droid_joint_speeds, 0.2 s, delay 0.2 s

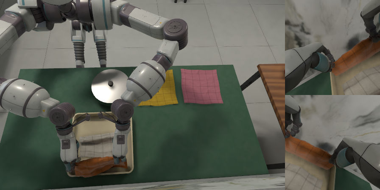R joints 139 21 -105 90 51 -66 83, 921 52 938, 24 0 -97, 97 -2 24, 0, tips 14 61 150, 28 57 153, 6 80 153. L joints -33 130 63 98 56 -47 66, 918 256 937, 24 0 -97, -97 2 -24, 0, tips 24 -65 149, 30 -84 154, 6 -52 150. Torso joints 291. Base. Camera 1025 309 1850, -42 8 -90, 8 100 5

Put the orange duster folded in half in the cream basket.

[-0.07, 0.00, -0.01, -0.01, -0.18, 0.05, 0.10, 1.00, 0.000, 0.000, 0.000, 0.000, 0.000, 0.000, 0.000, 0.000, 0.000, -0.08, 0.01, 0.00, -0.01, -0.25, 0.07, 0.16, 1.00, 0.000, 0.000, 0.000, 0.000, 0.000, 0.000, 0.000, 0.000, 0.000, 0.000, 0.000, 0.000, 0.00]
